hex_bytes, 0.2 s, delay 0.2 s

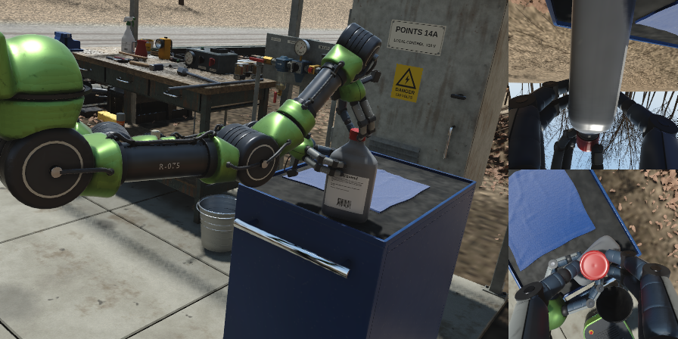R 278 292 1207, 37 91 17, 43 0 -90, 30, tips 0 -23 144, 12 24 146, -12 24 146. L 258 384 1219, 89 18 -41, 42 0 91, 49, tips 0 33 145, 12 -33 146, -12 -34 146. Camera 1428, 3 32 95, 100 -10 0

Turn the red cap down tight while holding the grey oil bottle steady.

7FF7FA80176680098BE0B800800800800800800800800800800800800800800800BAE800800800800800800800800800
